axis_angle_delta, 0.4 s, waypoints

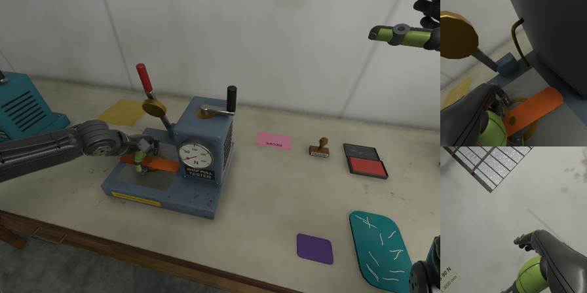R 464 -139 491, 58 80 15, 73 -59 35, 96, tips 15 -12 123, 21 106 124, 4 106 125, -13 107 122, -28 104 102. L 479 337 48, 1 -8 -100, -100 0 -1, 32, tips 15 -16 108, 15 -81 109, 6 -44 68, -10 -40 60, -22 -40 55. Camera 101 20 550, 70 17 -70, 24 -97 0

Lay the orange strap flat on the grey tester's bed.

right position: 0.0 0.1 0.0
left position: -0.2 0.1 0.1; rotation: 0.43 0.72 -0.54 0.6; gripper: 3.8; thumb: -0.1 0.7 0.3; index: -0.1 0.1 0.0; middle: 0.0 0.0 0.5; ring: 0.0 0.0 0.3; little: 0.1 0.1 0.4
